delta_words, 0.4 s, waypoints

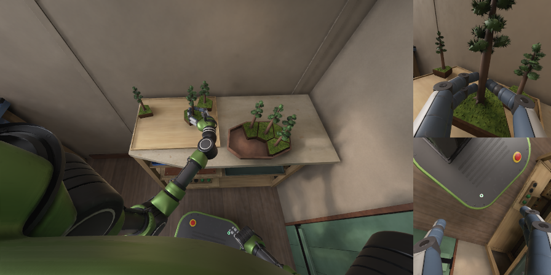R 188 1099 -27, -12 98 16, -57 -20 79, 126, tips 0 -75 146, 12 74 147, -12 74 147. L -67 641 539, -58 7 81, 81 0 58, 10, tips 0 14 144, 12 -12 146, -12 -13 147. Camera 1626, 0 86 51, 100 0 0

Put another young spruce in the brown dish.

R right 0t500500500i500500500m500500500 L right 46 up 6 near 101 tipaway 3 cw 28 tipright 1 close 10t500486494i500511495m500514494
